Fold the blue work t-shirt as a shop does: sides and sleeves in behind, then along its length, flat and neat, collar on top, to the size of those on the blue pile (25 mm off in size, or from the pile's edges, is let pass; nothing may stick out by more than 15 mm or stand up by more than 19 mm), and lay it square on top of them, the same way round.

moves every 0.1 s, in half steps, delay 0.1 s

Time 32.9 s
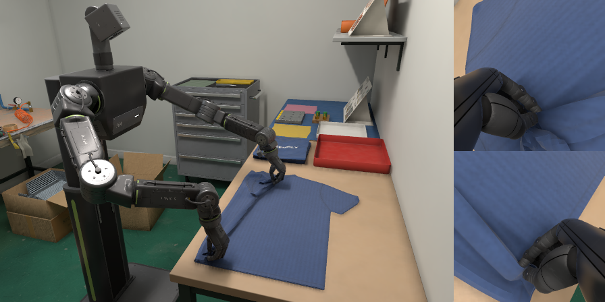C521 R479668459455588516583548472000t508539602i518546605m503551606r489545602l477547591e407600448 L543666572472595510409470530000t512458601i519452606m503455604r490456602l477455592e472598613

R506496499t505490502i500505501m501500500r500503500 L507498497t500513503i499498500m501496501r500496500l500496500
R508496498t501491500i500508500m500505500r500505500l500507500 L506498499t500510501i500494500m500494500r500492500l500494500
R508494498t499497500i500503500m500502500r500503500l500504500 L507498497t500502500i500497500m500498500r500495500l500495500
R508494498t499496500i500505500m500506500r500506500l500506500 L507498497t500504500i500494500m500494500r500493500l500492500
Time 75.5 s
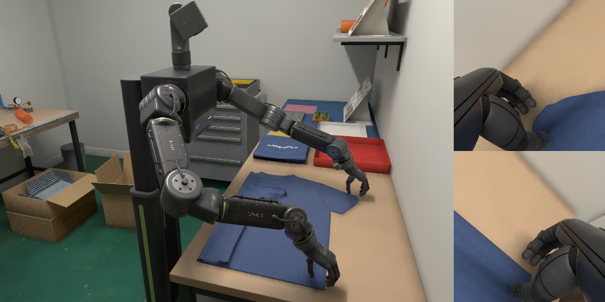C521 R556668430496600501595504468030t512518605i518560605m504561605r489561602l477562592e464600429 L622668545495600502405495532032t512483604i518438605m503438605r489437602l477436592e542601592

R498518503 L497516501
R499520502 L496518502
R499520502 L498518503
R497516501 L496516502
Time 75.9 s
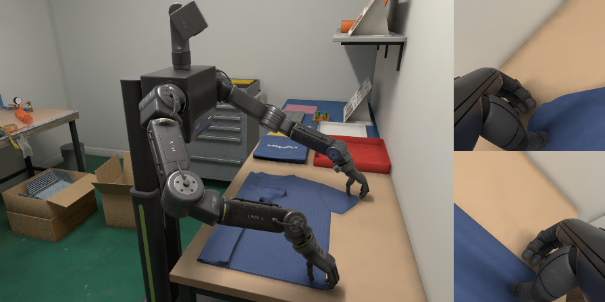C521 R556671430496600501595505468030t512518605i518560605m504561605r489561602l477562592e465601430 L622670545495600502405495532032t512483604i518438605m503438605r489437602l477436592e542601590

R496512502 L496510502
R496510502
R499506502
Rt501500500 L497504501t501501500
